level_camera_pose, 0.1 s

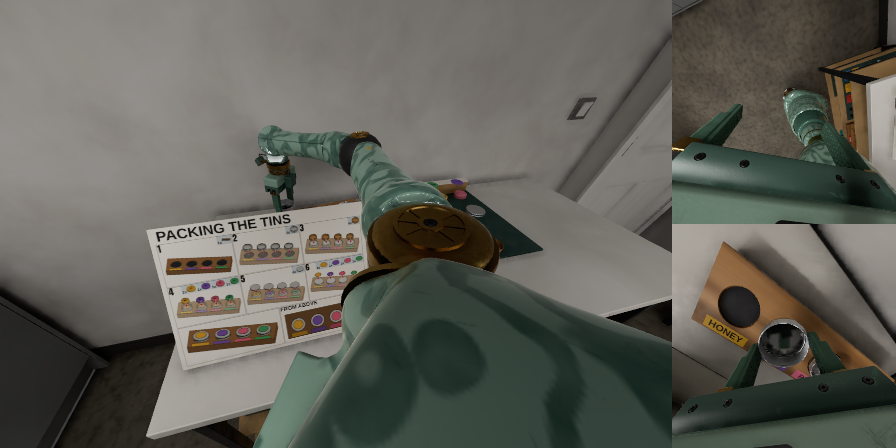R -173 426 634, -1 100 0, 35 0 94, 65. L -392 207 -272, 0 100 0, 34 0 94, 110. Base. Head -70 39. Camera 536, 0 63 78, 100 0 0
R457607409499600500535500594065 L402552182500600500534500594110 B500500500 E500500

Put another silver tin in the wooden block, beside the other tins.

R458609408499600500535500594060 E501500
